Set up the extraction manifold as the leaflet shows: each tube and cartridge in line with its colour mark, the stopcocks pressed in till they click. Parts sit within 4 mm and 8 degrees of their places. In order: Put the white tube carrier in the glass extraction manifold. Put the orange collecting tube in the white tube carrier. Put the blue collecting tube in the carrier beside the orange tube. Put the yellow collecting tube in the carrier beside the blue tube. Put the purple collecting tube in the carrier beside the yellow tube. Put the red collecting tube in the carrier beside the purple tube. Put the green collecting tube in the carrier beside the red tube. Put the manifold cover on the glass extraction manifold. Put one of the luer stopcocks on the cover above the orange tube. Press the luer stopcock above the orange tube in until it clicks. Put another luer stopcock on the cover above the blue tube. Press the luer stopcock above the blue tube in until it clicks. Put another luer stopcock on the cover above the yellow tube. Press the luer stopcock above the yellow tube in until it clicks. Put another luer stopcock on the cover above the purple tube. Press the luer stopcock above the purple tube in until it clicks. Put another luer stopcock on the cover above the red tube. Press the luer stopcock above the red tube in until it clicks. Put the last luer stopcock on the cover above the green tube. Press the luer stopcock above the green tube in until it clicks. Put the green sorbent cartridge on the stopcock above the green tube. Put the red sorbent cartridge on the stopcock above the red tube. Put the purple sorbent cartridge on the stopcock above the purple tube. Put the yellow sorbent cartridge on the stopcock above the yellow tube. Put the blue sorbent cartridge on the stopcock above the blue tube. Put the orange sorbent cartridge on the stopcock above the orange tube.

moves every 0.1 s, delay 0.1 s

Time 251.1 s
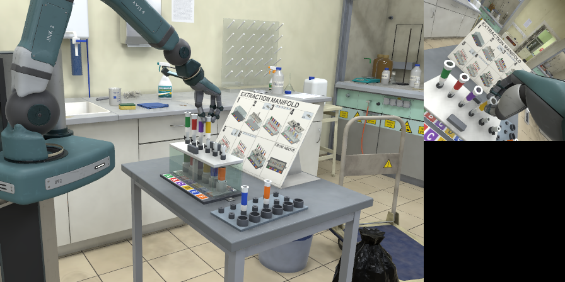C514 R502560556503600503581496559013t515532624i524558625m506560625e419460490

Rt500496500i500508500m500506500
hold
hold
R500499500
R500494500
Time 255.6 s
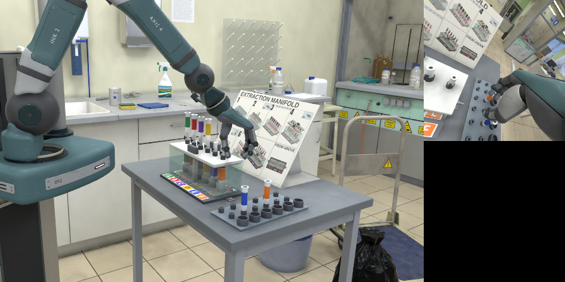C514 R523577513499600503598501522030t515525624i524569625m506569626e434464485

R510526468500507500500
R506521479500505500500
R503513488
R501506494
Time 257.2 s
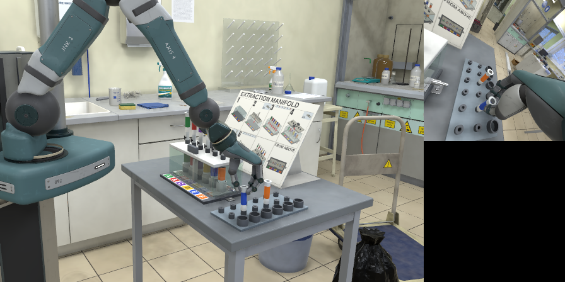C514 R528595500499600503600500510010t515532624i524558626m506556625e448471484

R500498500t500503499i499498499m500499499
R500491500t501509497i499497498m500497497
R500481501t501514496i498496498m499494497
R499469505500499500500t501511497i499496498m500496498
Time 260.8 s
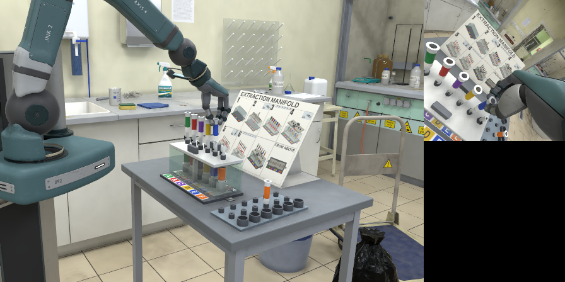C514 R508559547507600499582495558009t516533624i524558625m506555625e420460488

Rt500490500i500511500m500514500
Rt500490500i500512500m500515500
Rt500495500i500508500m500510500
Rm500503500
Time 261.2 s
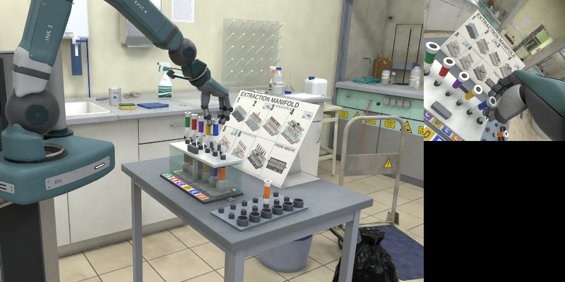C514 R508559547507600499582495558026t515525624i524566625m506566625e420460488

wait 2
R500497500
R500492500500501501500
R499487499501502502500
R497486498501503503500
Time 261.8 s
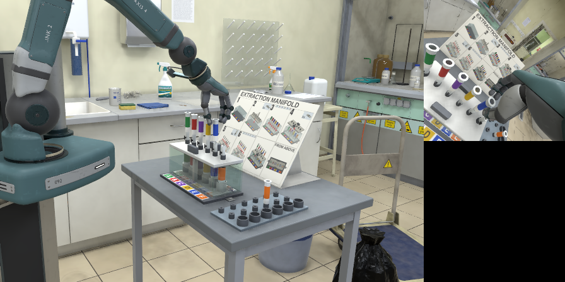C514 R508558547506600499582496557030t515524624i524569625m506569625e420460488

R493489496501503503500
R488494493500503504500
R488497493500502503500
R493499496
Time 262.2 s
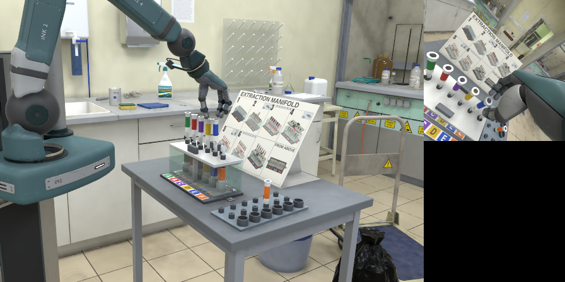C514 R505554545501600500584499554030t515524624i524569625m506569625e416459486

R498500499500501501500
hold
hold
R499502499
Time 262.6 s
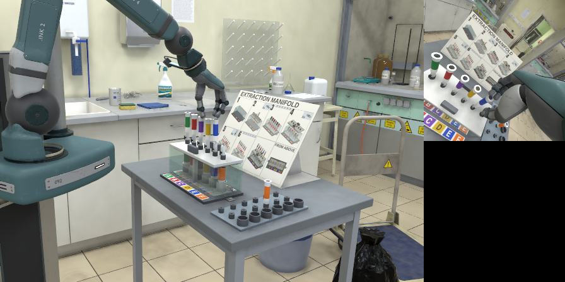C514 R503553544500600500585500552030t515524624i524569625m506569625e415459485

R499504499
R500508499
R500511500
R500513500
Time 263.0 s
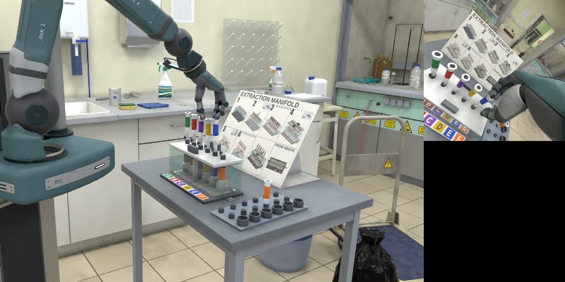C514 R503554544500600500585500552030t515524624i524569625m506569625e415459485

R501514499
R500511499
hold
hold
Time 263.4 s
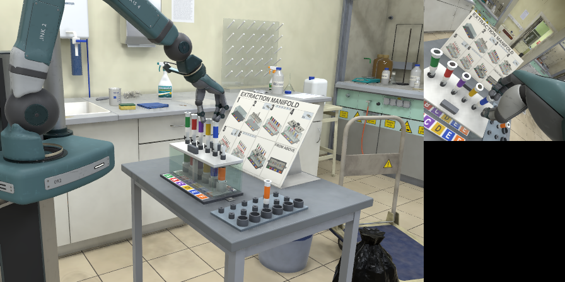C514 R503557544501600501585498552028t515524624i524568624m506567624e416459486

Ri500502502m501502502
R499509498m501503502
R499506498
R499502498i500503501
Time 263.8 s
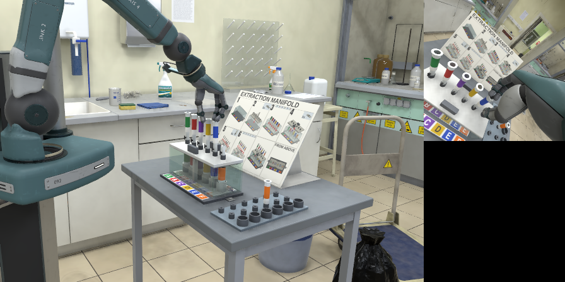C514 R503557544502600501585498552029t515524624i524568626m507568625e416459486

R499497498
R501493498
R509491495500502501500i500500499m499500500
R518494491500505500500i500499499m499499499
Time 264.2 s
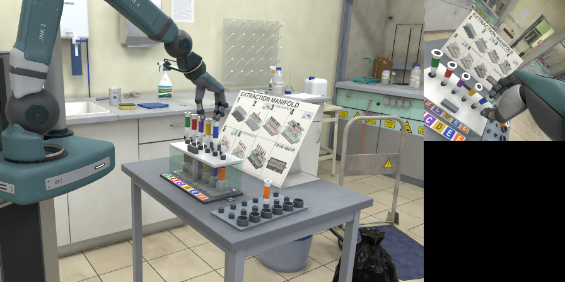C514 R503555543500600500585500552031t515524624i524570626m507570626e415459485

R530506485501507500500
R538518479501509500500
R541525474501510501500
R541526472501510500500
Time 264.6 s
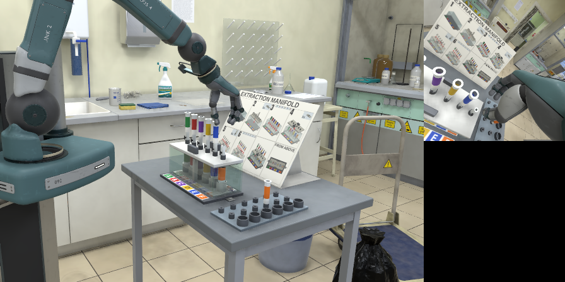C514 R516559537499600501591500542030t515524624i524569625m506569625e422460487

R540527470501510500500
R538529469501510500500
R536531468501509500500
R534532468501509499500
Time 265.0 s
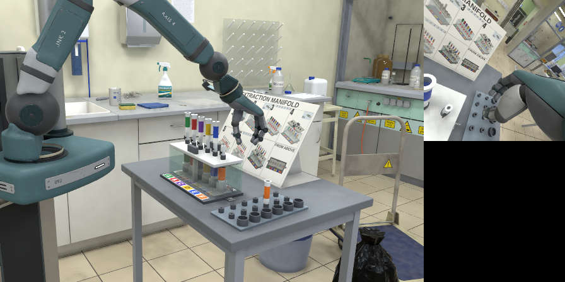C514 R532570525499600502596501529030t515524624i524569625m506569625e436466489

R530534470501508499500
R524536473500507500500
R516532481500504500500
R509525489500503499500
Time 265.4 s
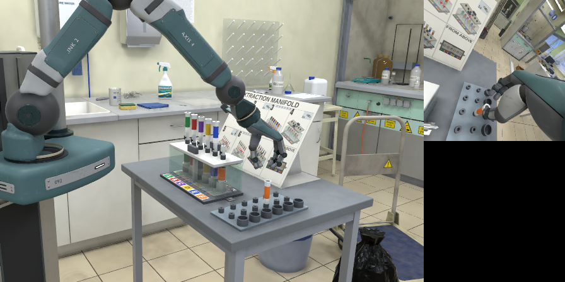C514 R543585514498600503598501518030t515524624i524569625m506569625e450473489

R503513495
hold
R500500499
hold
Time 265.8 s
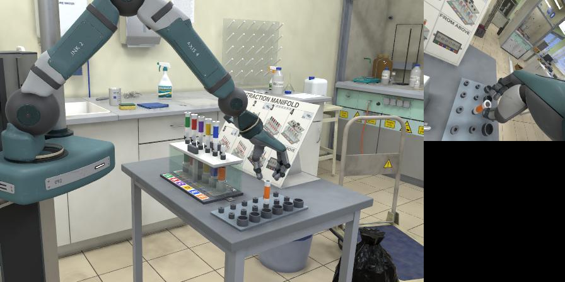C514 R545589512499600503599500517030t515524624i524569625m506569625e455477488

R500501500t500505500i500495500m500495500
R499505499
R499511499m500495500
R499513499t500504500i500495500m500495500
R500513500t500504500i500495500m500495500
